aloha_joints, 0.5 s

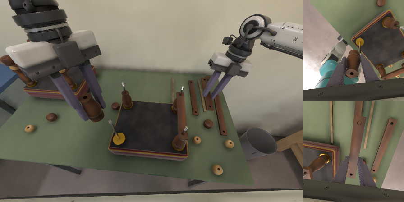R joints 91 49 -95 83 -74 86 -139, 490 -258 135, -14 21 -97, -16 -97 -18, 27. L joints 114 45 -94 113 -54 93 -58, 328 143 277, -24 -12 -96, 77 -62 -12, 40. Torso joints 377. Base. Camera 145 -2 539, 62 -2 -79, -3 -100 0
[1.983, 0.777, -1.646, 1.974, -0.943, 1.631, -1.010, 0.31, 1.594, 0.859, -1.657, 1.457, -1.295, 1.506, -2.419, 0.21, 0.377, 0.000, 0.000, 0.000]

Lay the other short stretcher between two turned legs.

[1.946, 0.743, -1.639, 2.008, -0.974, 1.544, -0.968, 0.23, 1.594, 0.860, -1.657, 1.457, -1.296, 1.506, -2.419, 0.00, 0.377, 0.000, 0.000, 0.000]
